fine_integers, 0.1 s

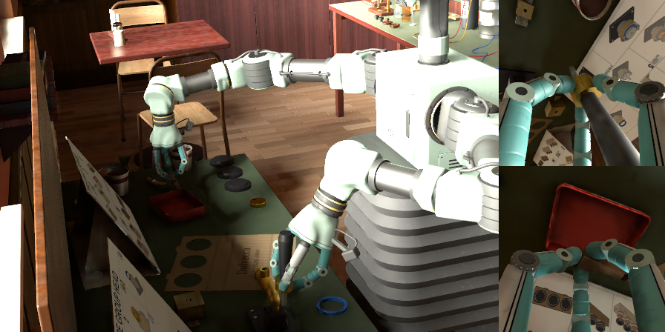R 562 -533 109, -1 0 -100, -5 100 0, 9, tips 0 -8 142, 14 6 145, -13 6 144. L 469 336 220, 50 -3 -87, 47 85 24, 26, tips 0 22 146, 15 -8 144, -21 -11 146. Base. Camera 791 1542 952, -20 -91 -37, -97 24 -7
56219,-53344,10858,759,-31356,44,924,0,-848,14216,1387,640,14454,-1283,585,14404,46920,33560,22008,7370,25235,1596,2586,0,2198,14556,1527,-827,14394,-2063,-1113,14563,0,0,0

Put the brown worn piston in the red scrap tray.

56125,-53584,8214,624,-31431,-4,2238,0,265,13599,-2613,-759,10854,2617,-815,10904,46904,33550,22052,7362,25228,1577,1128,-100,800,13952,437,-322,13801,-463,287,13663,13,2,1
